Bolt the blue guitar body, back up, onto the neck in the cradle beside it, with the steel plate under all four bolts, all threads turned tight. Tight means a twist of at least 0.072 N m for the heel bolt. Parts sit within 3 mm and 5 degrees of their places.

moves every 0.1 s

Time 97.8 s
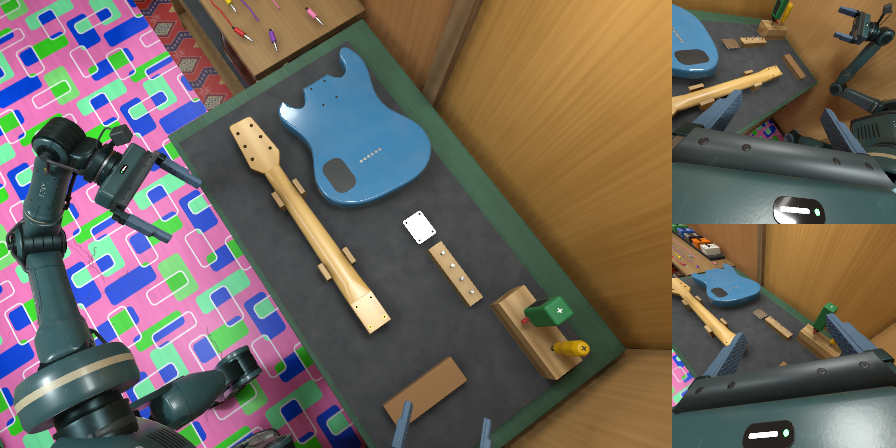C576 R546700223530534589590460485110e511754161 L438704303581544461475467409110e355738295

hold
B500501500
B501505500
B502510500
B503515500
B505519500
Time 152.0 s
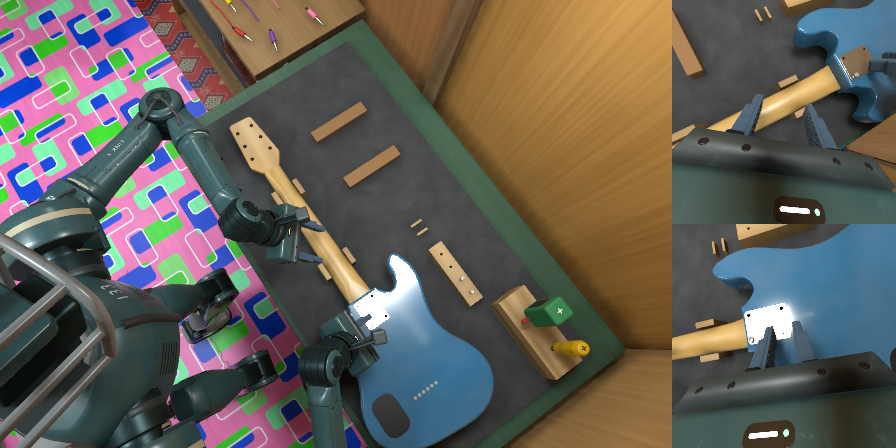C576 R522760258547582534557501418024e501735167 L495756300564576496495499400056e415728361

hold
hold
R502491500
R506484503
R521486510
R537493518
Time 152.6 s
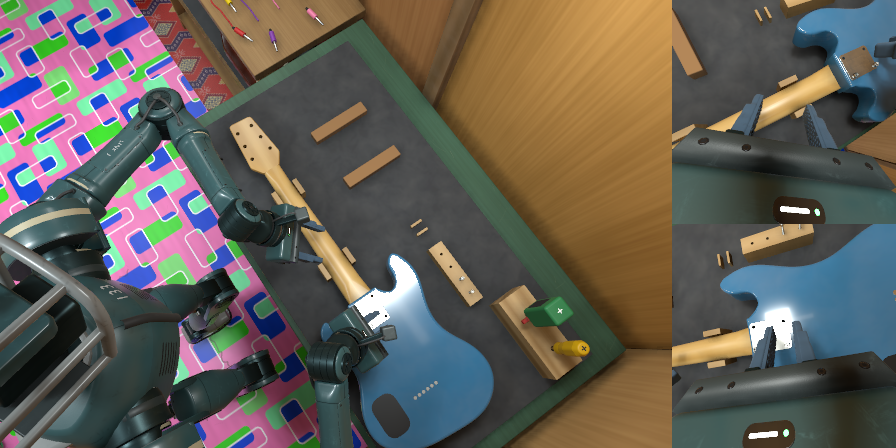C576 R526755259547582534557501418024e503734169 L494756300564576496495499400056e415728361

R547498522
R548501523
R548502523
R548502523
R548504523
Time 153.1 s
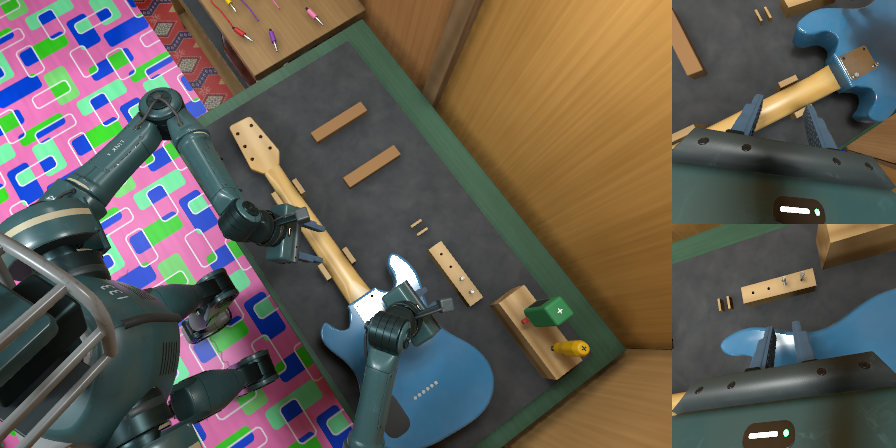C576 R551755271546582534557501418024e507733184 L495756300564576496495499400056e415728361

R547508523499500499500
R544516523
R539522522
R529522517
R518517512
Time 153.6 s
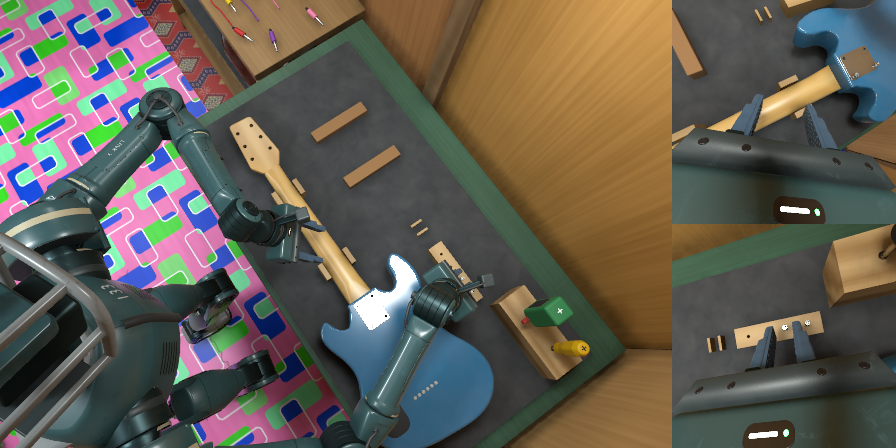C576 R572765283546582533557500418024e508732202 L495756300564576496495499400056e415728361

R509509506
hold
hold
hold
R500501500
hold
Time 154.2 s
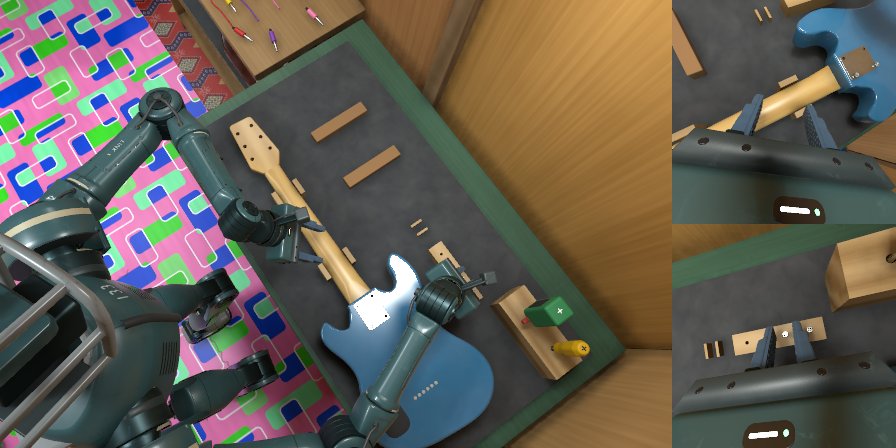C576 R574766284547582533557500418024e507733204 L495756300564576496495499400056e415728361

hold
hold
R499504500
R499508500
R500509500
R500508500
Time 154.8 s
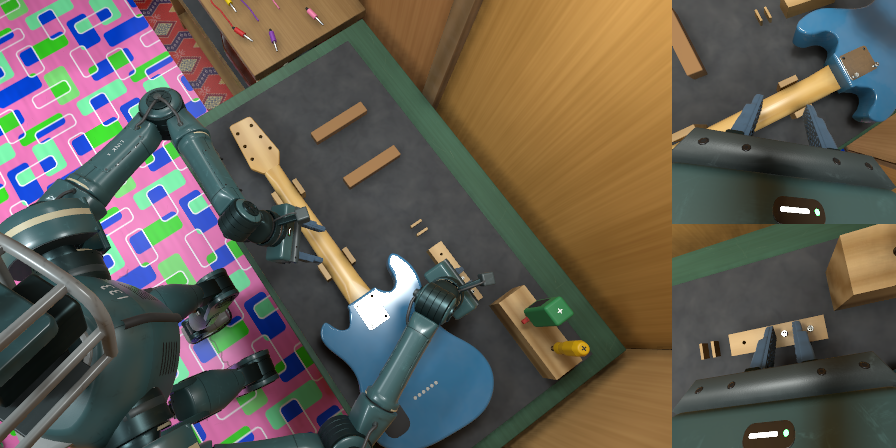C576 R573769284547582533557500418024e507734204 L495756300564576496495499400056e415728361

R500505500
hold
hold
R500499500500500500496
hold
R500500500
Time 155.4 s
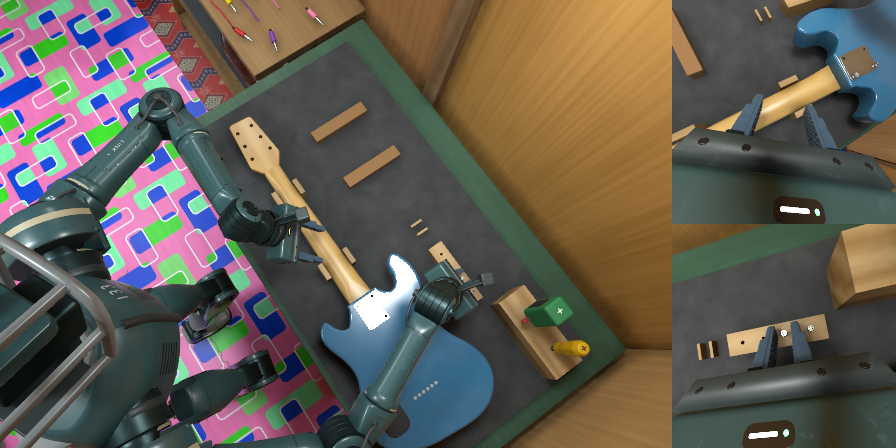C576 R573770284547582533557500418020e507734204 L495756300564576496495499400056e415728361

R500500500500501500496
hold
R500500500500500500496
hold
R500500500500500500497
